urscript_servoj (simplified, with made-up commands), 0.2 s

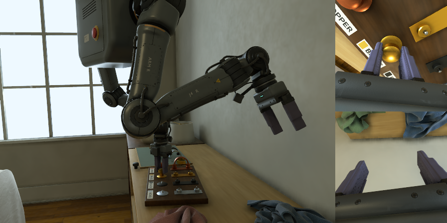R joints -24 5 30 139 -1 -99 0, 285 -480 327, 21 -39 -90, 42 86 -27, 94. L joints 21 32 -70 97 -63 -55 -35, 263 128 58, 0 0 -100, 27 -96 0, 33. Torso joints 604. Base. Camera -396 -874 448, 57 81 -9, 82 -58 -3
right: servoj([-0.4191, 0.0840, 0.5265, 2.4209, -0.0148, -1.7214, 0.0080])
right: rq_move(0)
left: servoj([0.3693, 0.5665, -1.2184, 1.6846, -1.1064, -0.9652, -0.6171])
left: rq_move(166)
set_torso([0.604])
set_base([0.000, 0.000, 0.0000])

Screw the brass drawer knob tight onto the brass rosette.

right: servoj([-0.4194, 0.0826, 0.5279, 2.4213, -0.0143, -1.7208, 0.0057])
left: servoj([0.4041, 0.5708, -1.2667, 1.6897, -1.1024, -0.9467, -0.7437])
left: rq_move(191)
set_base([0.000, 0.000, -0.0001])
